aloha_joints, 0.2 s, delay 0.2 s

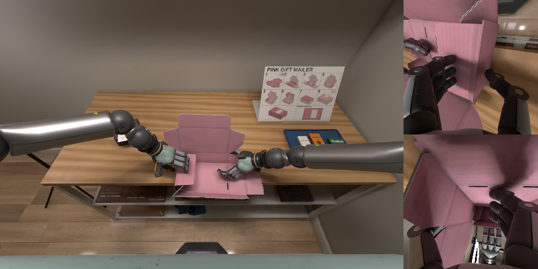R joints 76 52 -124 102 -2 6 -41, 504 -108 40, 26 72 -64, -97 21 -16, 69, tips 0 -45 145, 23 40 145, 0 41 146, -23 41 146. L joints 75 46 -99 107 -51 0 53, 465 96 79, -2 -46 -89, 4 89 -46, 51, tips 0 35 145, 23 -34 146, 0 -34 147, -23 -34 146. Torso joints 798. Base. Camera 129 0 719, 63 0 -78, 0 -100 0
[1.306, 0.811, -1.725, 1.863, -0.890, 0.008, 0.931, 0.40, 0.000, 0.035, 0.145, 0.023, -0.034, 0.146, 0.000, -0.034, 0.147, -0.023, -0.034, 0.146, 1.321, 0.902, -2.168, 1.778, -0.029, 0.106, -0.711, 0.55, 0.000, -0.045, 0.145, 0.023, 0.040, 0.145, 0.000, 0.041, 0.146, -0.023, 0.041, 0.146, 0.798, 0.000, 0.000, 0.000]

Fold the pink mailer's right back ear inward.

[1.322, 0.766, -1.738, 1.846, -0.942, -0.023, 0.958, 0.40, 0.000, 0.034, 0.145, 0.023, -0.033, 0.146, 0.000, -0.033, 0.147, -0.023, -0.035, 0.147, 1.309, 0.903, -2.171, 1.776, -0.016, 0.091, -0.724, 0.52, 0.000, -0.042, 0.145, 0.023, 0.041, 0.146, 0.000, 0.041, 0.146, -0.023, 0.041, 0.146, 0.797, 0.000, 0.000, 0.000]
